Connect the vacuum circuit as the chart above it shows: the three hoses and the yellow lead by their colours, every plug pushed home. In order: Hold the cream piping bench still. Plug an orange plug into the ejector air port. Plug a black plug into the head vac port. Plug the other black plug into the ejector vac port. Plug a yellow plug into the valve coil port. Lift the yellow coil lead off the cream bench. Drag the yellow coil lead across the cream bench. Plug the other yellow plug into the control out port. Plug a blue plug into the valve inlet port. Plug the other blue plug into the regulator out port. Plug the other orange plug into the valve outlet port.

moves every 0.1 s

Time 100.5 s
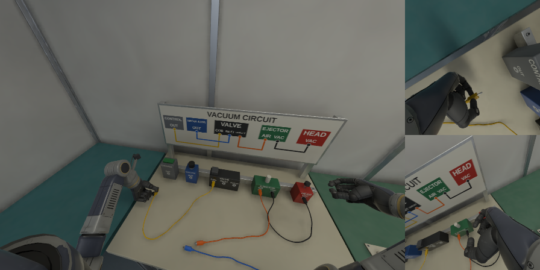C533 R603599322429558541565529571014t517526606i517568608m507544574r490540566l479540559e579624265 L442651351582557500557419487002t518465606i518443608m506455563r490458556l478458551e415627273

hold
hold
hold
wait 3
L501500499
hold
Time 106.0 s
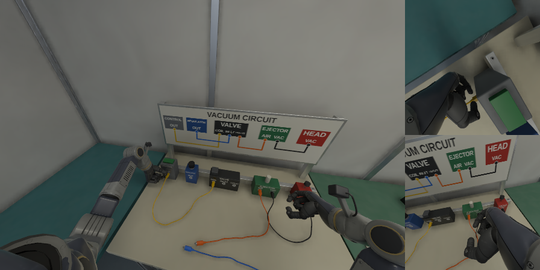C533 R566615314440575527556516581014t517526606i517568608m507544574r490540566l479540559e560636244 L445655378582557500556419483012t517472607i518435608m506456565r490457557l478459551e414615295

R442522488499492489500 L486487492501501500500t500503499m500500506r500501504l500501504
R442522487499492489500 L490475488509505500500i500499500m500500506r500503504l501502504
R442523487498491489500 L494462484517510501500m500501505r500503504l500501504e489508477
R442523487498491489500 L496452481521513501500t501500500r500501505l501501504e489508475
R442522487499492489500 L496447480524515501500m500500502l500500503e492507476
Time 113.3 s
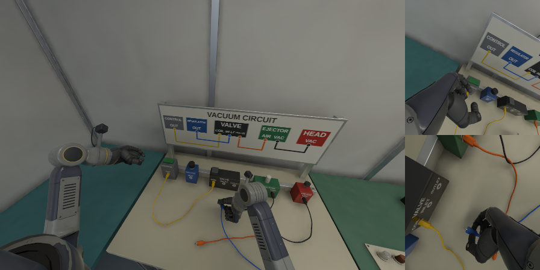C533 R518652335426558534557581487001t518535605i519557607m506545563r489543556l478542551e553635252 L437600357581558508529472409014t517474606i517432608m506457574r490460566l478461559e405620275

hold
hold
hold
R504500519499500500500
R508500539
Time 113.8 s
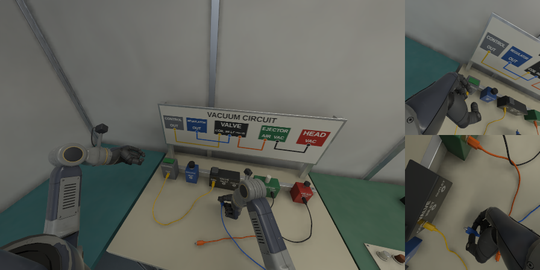C533 R519652341426558534558581487001t518535605i519557607m506545563r489543556l478542551e553634255 L437599357581558508529472409014t517474606i517432608m506457574r490460566l478461559e405620276

R510502545499500500500
R510506542499500500500
R508511532
R505515521
R503510509
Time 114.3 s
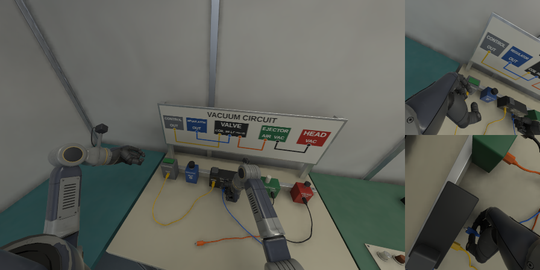C533 R523657359426559533557581486001t518535605i519557607m506545563r489543556l478542551e553627270 L437599357581558508529472409014t517474606i517432608m506457574r490460566l478461559e405620275

R501503502
hold
hold
R501499499
R501498500
R501498502
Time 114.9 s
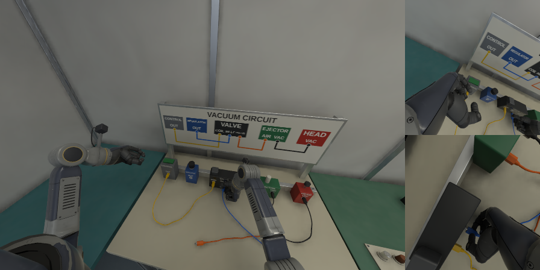C533 R523657359426559533558581486001t518535605i519557607m506545563r489543556l478542551e553627271 L437599357581558508529472409014t517474606i517432608m506457574r490460566l478461559e405620275

R501499504
R501498505
R501498504
R501498503
hold
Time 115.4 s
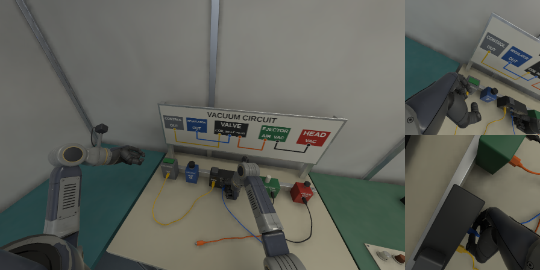C533 R523657362426559533558580486001t518535605i519558607m506545563r489543556l478542551e553626273 L437599357581558508529472409014t517474606i517432608m506457574r490460566l478461559e405620275

hold
hold
R502497504t504518490
R502496507
R502496510
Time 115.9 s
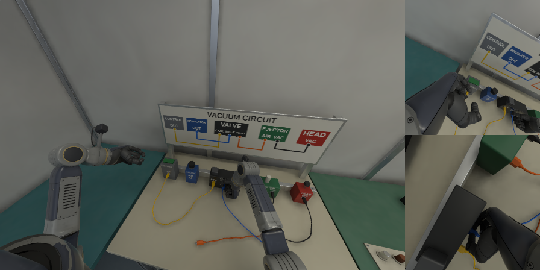C533 R523657363426559532558580485001t518535605i518558607m506545563r489543556l478542551e553625274 L437599357581558508529472409014t517474606i517432608m506457574r490460566l478461559e405620276

R502496511
R503496510
R502497507
hold
hold
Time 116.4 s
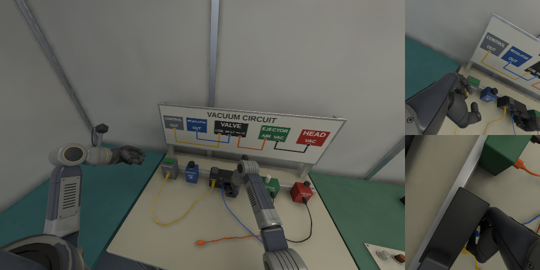C533 R523657364426559533558580485001t517536605i518558607m506545563r489543556l478542551e553624276 L437599358581558508529472409014t517474606i517432608m506457574r490460566l478461559e405620276

R501497502
R501498500
R501499497
R501499495
hold
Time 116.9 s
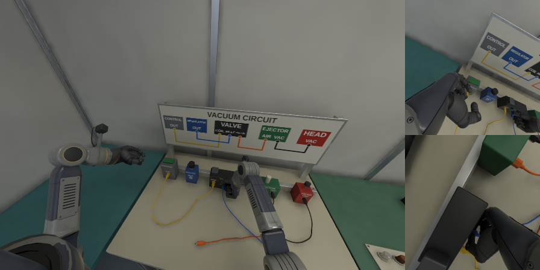C534 R523657363426558534558581486001t519535605i519557607m506545563r489543556l478542551e553625273 L437600357581558508529472409014t517474606i517432608m506457574r490460566l478461559e405620275

hold
Rt502514493i503485490
Rt501505498i501494497
R501499496t500499500i500501500
R502498496t500498500i500502500
R505496493t500497500i500502499
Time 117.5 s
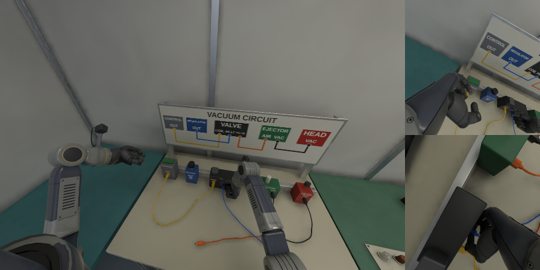C533 R524657362426559533558581486004t520533606i519560608m506545563r489543556l478542551e553625273 L437599357581558508529472409014t517474606i517432608m506457574r490460566l478461559e405620275

R509493489t499496500i499503499
R511490487t499493501i499508499m500499505r500498504l500498504
R512489484t498495500i499507500m500498507l500499503
R513486474504497499500m500498507r500498507l501498506
R514482464508494497500t499500500m500500506r500500504l501500503
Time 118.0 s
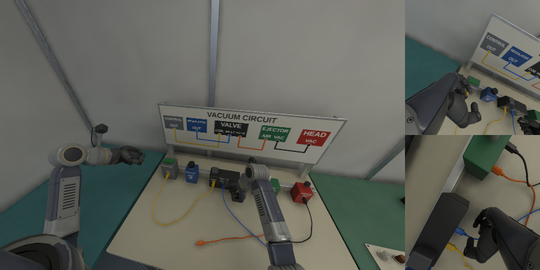C533 R529651353426558534558580489014t518526606i517567607m506543569r490541560l478540555e555629266 L437600357581558508529472409014t517474606i517432608m506457574r490460566l478461559e405620275

R518479458510493495500m500500504r500500504l500500503
R523477458510493495500m500500503l500500502
R532474464511492495500r500500502
R542472471513491494500
R551471479513490493500r500499501l501500501
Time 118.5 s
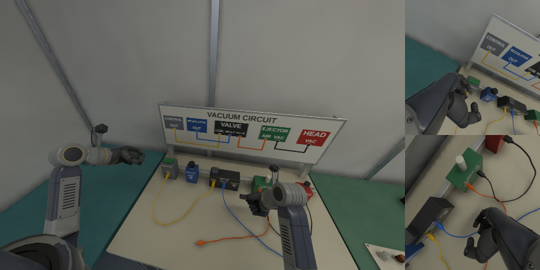C533 R545638334427559536566574514014t517527606i517568607m506543574r490541565l478540558e556635249 L437599357581558508529472409014t517474606i517432608m506457574r490460566l478461559e405620275

R556470485512490494500
R558469488513491494500r500499501e516497506
R559469488513492494500l500499501
R559470487513491494500
R558470488513491493500
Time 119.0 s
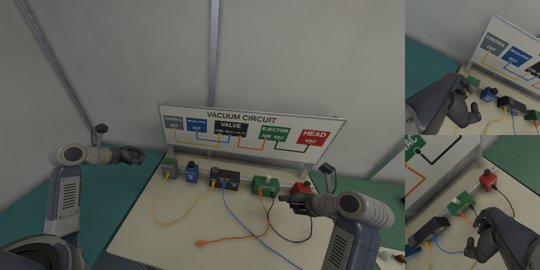C533 R576621327428559537569558542014t517527606i517568607m506543574r490540566l478539560e565633252 L437599357581558508529472409014t517474606i517432608m506457574r490460566l478461559e405620275

R558470488513491493500
R558470488513491494500
R557470488513492494500
R556471488513492494500e541482500
R549475489511493495500e543482487
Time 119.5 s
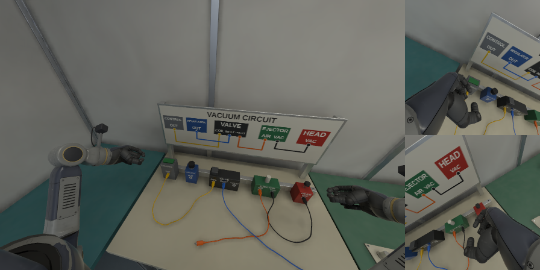C533 R608605320429558540566537565014t517527606i517568607m506543574r490540566l478539560e583625257 L437599357581558508529472409014t517474606i517432608m506457574r490460566l478461559e405620275

R539480490508495496500e536484483
R521488494505497497500e520491489
R506496498
hold
hold
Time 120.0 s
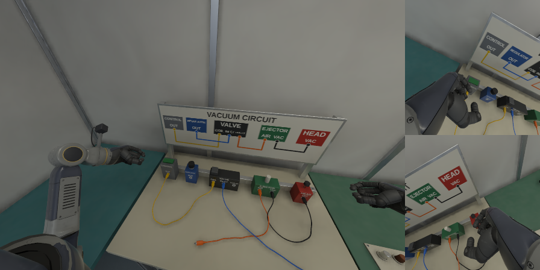C533 R618599318429558540564528572014t517527606i517568607m506543574r490540566l478539560e593621253 L437599357581558508529472409014t517474606i517432608m506457574r490460566l478461559e405620275

hold
hold
hold
R499500498
hold
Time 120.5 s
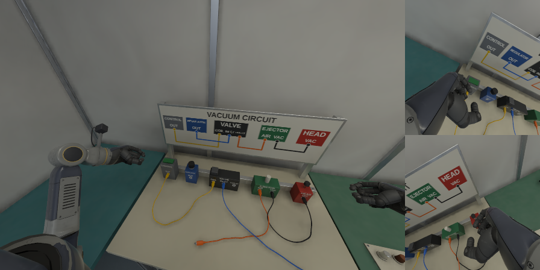C533 R618599318429558540564528571014t517527606i517568607m506543574r490540566l478539560e593621253 L437599357581558508529472409014t517474606i517432608m506457574r490460566l478461559e405620275

hold
hold
Le492496495
Le482489488
Le477484485
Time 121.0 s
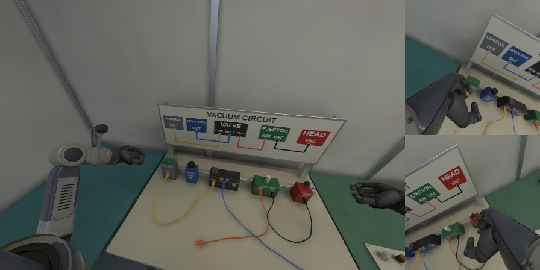C533 R618600318429558540564528571014t517527606i517568607m506543574r490540566l478539560e593621252 L437599357581558508529472409014t517474606i517432608m506457574r490460566l478461559e401618273

Le475481484
Le475479484
Le475476484
L500499499e477474485
Le478471486
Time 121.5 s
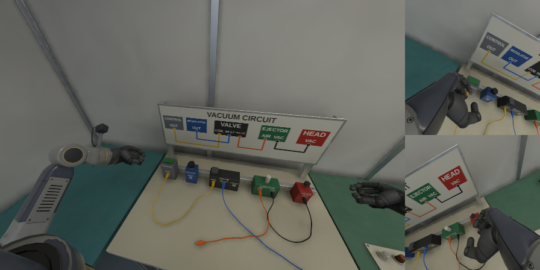C533 R618600318429558540564528571014t517527606i517568607m506543574r490540566l478539560e593621253 L437599357581558508529472409014t517474606i517432608m506457574r490460566l478461559e388606264

Le479468487
Le484475490
hold
hold
hold
hold
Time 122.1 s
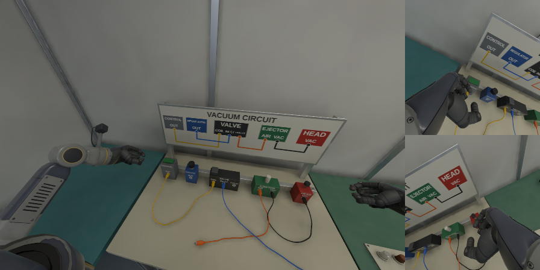C533 R618599318429558540564528571014t517527606i517568607m506543574r490540566l478539560e593621253 L437599357581558508529472409014t517474606i517432608m506457574r490460566l478461559e381596260

R518499495e512493491 L519505490502504502500e501503498
R538499491e522486489 L539510480503507505500e503505498
R551500488501501501500e525481493 L551512474504508506500e504507502
R554500488 L556514473504509507500e504507507
R547500490 L557515473504510507500e505506514
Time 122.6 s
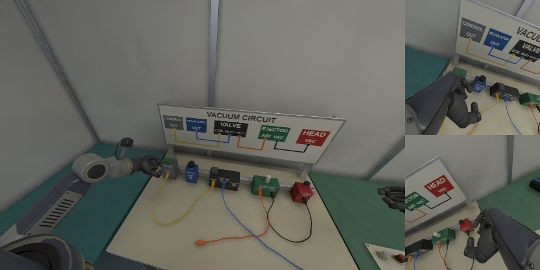C533 R640599314428557541564529572014t517527606i517568607m506543574r490540566l478539560e603613249 L460606346575566501518480404014t517474606i517432608m506457574r490460566l478461559e382598261

R535499492 L556515473504510507500e506505521
R518499495 L556515472504509507500e509507529
R505499498 L556515472504509507500e513508537
L556515472504510507500
L556515473504510507500
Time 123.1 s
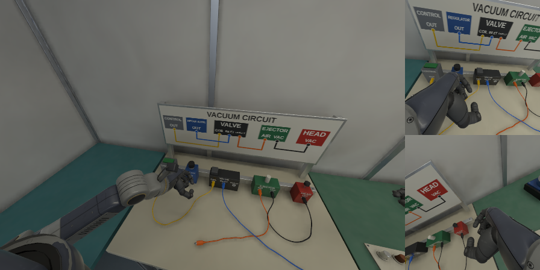C533 R648599312429557541564528571014t517527606i517568607m506543574r490540566l478539560e609607248 L492615330565575493502489401014t517474606i517432608m506457574r490460566l478461559e389603278

L556515473504509507500e537511552
L556515472504509507500e545509553
L556515472504510508500e555509550
L557515472504510507500e562507545
L557515471504509507500e566504538
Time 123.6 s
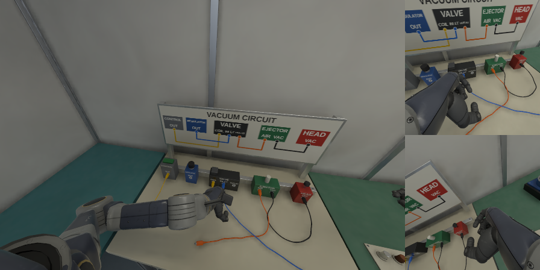C533 R648600312429557541564528571014t517527606i517568607m506543574r490540566l478539560e608608248 L523624315552585488485495401014t517474606i517432608m506457574r490460566l478461559e416608305

L557516471504509507500e570501530
L557515471504510507500e570497522
L557515470504510507500e569494515
L556515471504510506500e568492507
L556515471504510506500e566490500
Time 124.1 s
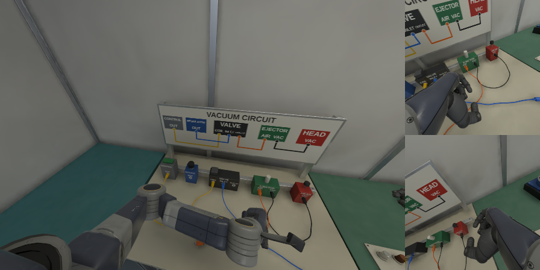C533 R647600312429557541564528571014t517527606i517568607m506543574r490540566l478539560e608608248 L554633300537592486468499405014t517474606i517432608m506457574r490460566l478461559e454606316

L556515471504510507500e565487493
L557515471504510507500e563485487
L557515471504510506500e560485481
L556515472504510506500e557484475
L555518472504511507500e553484468
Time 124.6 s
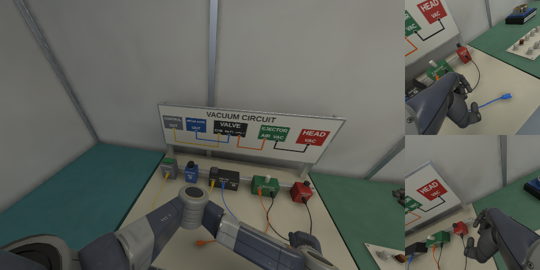C533 R647600312429557541564528571014t517527606i517568607m506543574r490540566l478539560e608608248 L585643284521597489451500413014t517474606i517432608m506457574r490460566l478461559e488598307

L551522474504511507500e548486462
L535529482504509505500e532495467
L518532491503507504500e517501477
L506521497501505502500
L500506500
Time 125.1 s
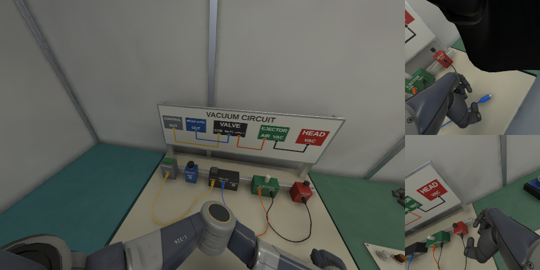C533 R647600312429557541564528571014t517527606i517568607m506543574r490540566l478539560e607608249 L598656278511599491440499420014t517474606i517432608m506457574r490460566l478461559e504595292

L498500501500500499500
hold
hold
hold
hold
L498499499
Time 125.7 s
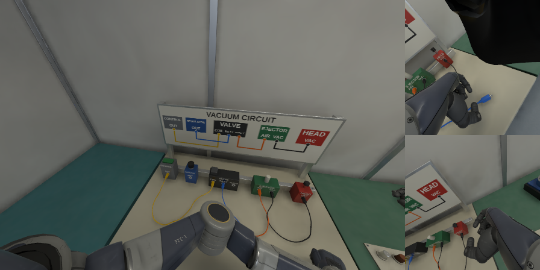C533 R647600312429557541564528571014t517527606i517568607m506543574r490540566l478539560e607608248 L598656278511599491440500420014t517474606i517432608m506457574r490460566l478461559e503596292

R497498500 L497499499
hold
hold
hold
R507483493501502496500
